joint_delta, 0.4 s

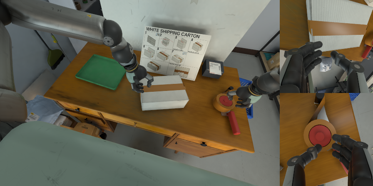R joints 96 58 -115 95 -62 -10 -128, 579 -402 113, 23 -8 -97, -28 -96 2, 23, tips 0 -20 144, 23 22 146, 0 21 146, -23 21 146. L joints 109 42 -119 121 -48 2 -83, 482 91 196, 12 -35 -93, 31 -87 37, 19, tips 0 19 145, 23 -18 146, 0 -18 147, -23 -18 147. Torso joints 775. Base. Head 15 57. Camera 122 17 702, 52 14 -84, 26 -96 0

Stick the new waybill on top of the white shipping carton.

R434529541546662360677504t500497502i500500500m500501500r500501500 L500500500499500500500501t500500500i500500501m500500500r500500500 B500500500 E499500
